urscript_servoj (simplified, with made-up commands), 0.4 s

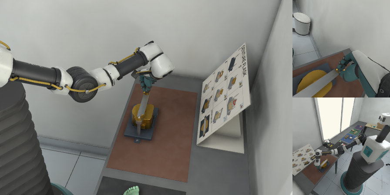R joints 48 10 50 42 -88 -73, 600 -231 123, 0 0 -100, 37 93 0, 0, tips 14 45 119, 22 52 122, 6 58 123, -10 40 62, -21 39 56. Torso joints 445. Base. Camera -143 -955 999, 54 52 -66, 72 -69 4
servoj([0.8395, 0.1802, 0.8722, 0.7394, -1.5312, -1.2779])
rq_move(255)
set_thumb([0.014, 0.045, 0.119])
set_index([0.022, 0.052, 0.122])
set_middle([0.006, 0.058, 0.123])
set_ring([-0.010, 0.040, 0.062])
set_little([-0.021, 0.039, 0.056])
set_torso([0.445])
set_base([0.000, 0.000, 0.0000])

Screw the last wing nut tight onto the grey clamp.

servoj([0.6413, 0.1540, 1.1987, 0.5849, -1.3824, -0.7924])
rq_move(239)
set_thumb([0.015, 0.036, 0.123])
set_index([0.023, 0.056, 0.124])
set_middle([0.006, 0.059, 0.124])
set_ring([-0.010, 0.041, 0.059])
set_little([-0.021, 0.040, 0.053])
set_base([0.000, 0.000, 0.0001])
